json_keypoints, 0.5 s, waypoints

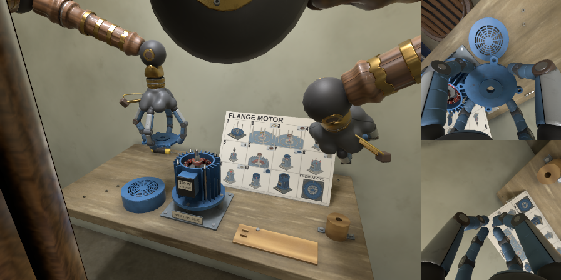R 580 -412 288, 78 -26 -57, 12 95 -27, 19, tips 0 -19 179, 19 0 178, 0 19 178, -20 0 178. L 573 166 225, 0 0 -100, -13 99 0, 109, tips 0 60 179, 62 0 179, 0 -68 179, -67 0 179. Base. Camera -138 -316 569, 85 35 -39, 37 -93 -2
{"right": {"points": [486.3, -380.3, 356.9, 577.2, -430.5, 293.7, 582.0, -393.3, 283.0], "thumb": [0.0, -19.3, 178.6], "index": [19.2, -0.2, 178.4], "middle": [0.2, 19.3, 178.3], "ring": [-19.6, -0.5, 178.3]}, "left": {"points": [572.9, 165.7, 345.5, 564.1, 230.1, 225.8, 581.4, 102.3, 225.2], "thumb": [0.0, 60.4, 178.6], "index": [61.9, 0.3, 178.6], "middle": [0.3, -68.2, 178.6], "ring": [-66.6, -0.1, 178.6]}, "base": [0.0, 0.0, 0.000]}

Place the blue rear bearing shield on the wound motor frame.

{"right": {"points": [486.2, -380.8, 356.8, 577.1, -431.0, 293.6, 581.9, -393.7, 282.9], "thumb": [0.0, -19.4, 178.6], "index": [19.4, -0.2, 178.5], "middle": [0.2, 19.3, 178.2], "ring": [-19.9, -0.4, 178.4]}, "left": {"points": [539.8, 29.8, 395.5, 533.3, 86.9, 275.6, 545.2, -26.6, 275.3], "thumb": [0.0, 52.2, 177.0], "index": [47.9, 0.0, 176.0], "middle": [-0.1, -54.9, 176.8], "ring": [-52.1, -0.3, 176.9]}, "base": [0.1, 0.1, 0.000]}
